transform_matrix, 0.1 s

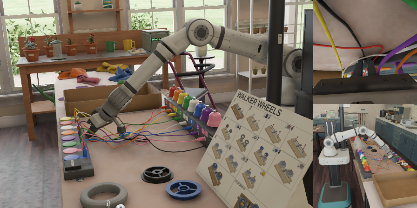R 193 790 817, 49 51 -70, -72 69 0, 11. Base. Camera -1252 827 1302, 95 -20 -26, -22 -97 -4
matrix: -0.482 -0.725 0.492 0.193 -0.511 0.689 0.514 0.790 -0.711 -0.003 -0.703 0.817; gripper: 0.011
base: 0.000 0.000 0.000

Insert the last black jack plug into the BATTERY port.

matrix: -0.464 -0.748 0.474 0.193 -0.528 0.663 0.531 0.788 -0.711 -0.003 -0.703 0.846; gripper: 0.000
